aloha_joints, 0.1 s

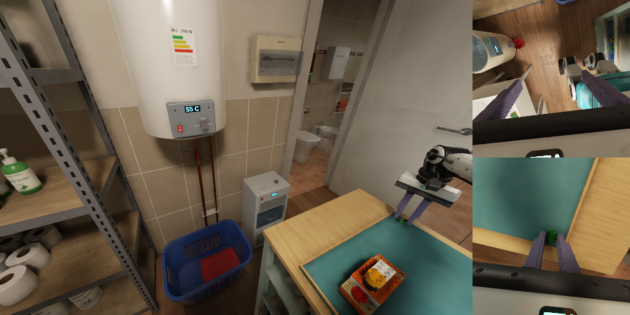R joints 71 80 -76 40 -89 85 -143, 330 -753 27, 0 0 -100, 98 21 0, 24. L joints 12 121 34 126 -37 103 -131, 232 293 324, 0 0 -100, 0 -100 0, 128. Torso joints 367. Base. Head -20 29. Camera 156 -30 503, 83 -29 -48, -34 -94 0
[0.207, 2.111, 0.587, 2.192, -0.645, 1.796, -2.294, 1.00, 1.237, 1.402, -1.323, 0.696, -1.545, 1.481, -2.495, 0.19, 0.367, 0.000, 0.000, 0.000, -0.342, 0.499]

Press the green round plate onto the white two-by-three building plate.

[0.208, 2.109, 0.586, 2.193, -0.645, 1.797, -2.293, 1.00, 1.271, 1.423, -1.309, 0.736, -1.575, 1.520, -2.473, 0.09, 0.367, 0.000, 0.000, 0.000, -0.340, 0.499]
